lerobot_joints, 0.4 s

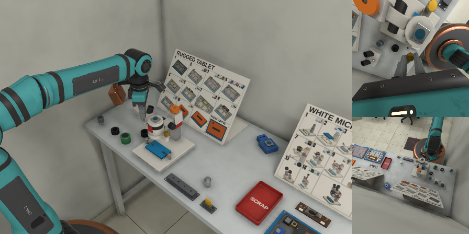R joints -11 -12 112 0 79 -127, 530 93 191, 0 0 -100, -68 -74 0, 19. Base. Camera 28 -745 934, 49 61 -62, 77 -64 -3
{"j1.pos": -10.6, "j2.pos": -11.9, "j3.pos": 112.1, "j4.pos": 0.2, "j5.pos": 79.5, "j6.pos": -126.8, "grip.pos": 17, "forward.pos": 0.0, "left.pos": 0.0, "turn_left.pos": 0.0}

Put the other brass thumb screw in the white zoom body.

{"j1.pos": -10.3, "j2.pos": -10.7, "j3.pos": 112.6, "j4.pos": 0.4, "j5.pos": 77.6, "j6.pos": -129.6, "grip.pos": 15, "forward.pos": 0.0, "left.pos": 0.1, "turn_left.pos": 0.0}
